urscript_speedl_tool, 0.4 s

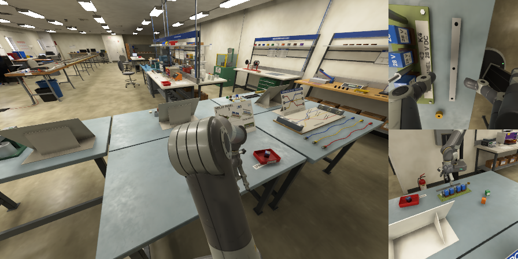R 193 624 493, 0 100 0, 43 0 -90, 62, tips 0 -53 176, 30 125 156, 0 33 161, -30 124 157. Base. Camera 696, 0 54 84, 100 0 0

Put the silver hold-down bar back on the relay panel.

speedl(in_tool([-0.001, 0.002, 0.046, -0.01, -0.01, 0.00]), a=5)
rq_move(185)
set_thumb([0.000, 0.040, -0.043])
set_index([0.000, 0.000, 0.000])
set_middle([0.000, -0.010, 0.000])
set_ring([0.000, 0.000, 0.000])
set_base([0.000, 0.000, 0.000])
